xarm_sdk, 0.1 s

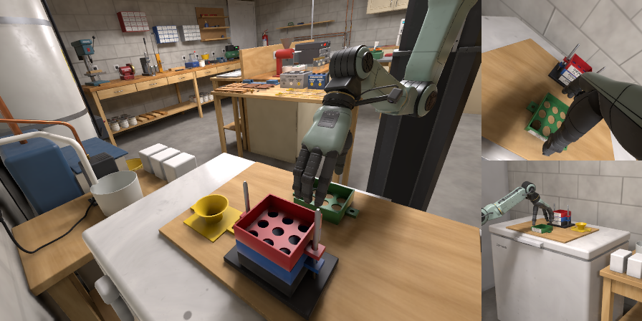R 590 -195 76, 0 0 -100, 99 -14 0, 115, tips 19 -13 147, 27 125 149, 5 126 150, -16 126 145. Camera 1037 -111 373, -72 -51 -46, -53 84 -10
arm.set_servo_cartesian([590.0, -194.5, 75.8, -180.0, 0.2, 82.1])
arm.set_gripper_position(850)
arm.move_thumb(19.1, -12.7, 147.4)
arm.move_index(27.2, 125.1, 149.1)
arm.move_middle(4.8, 125.5, 149.8)
arm.move_ring(-16.5, 126.0, 145.3)

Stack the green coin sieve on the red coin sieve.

arm.set_servo_cartesian([588.5, -193.9, 74.5, -179.8, 0.2, 82.1])
arm.set_gripper_position(847)
arm.move_thumb(19.1, -12.7, 148.0)
arm.move_index(27.1, 125.2, 149.1)
arm.move_middle(4.8, 125.3, 149.8)
arm.move_ring(-16.4, 126.2, 145.3)
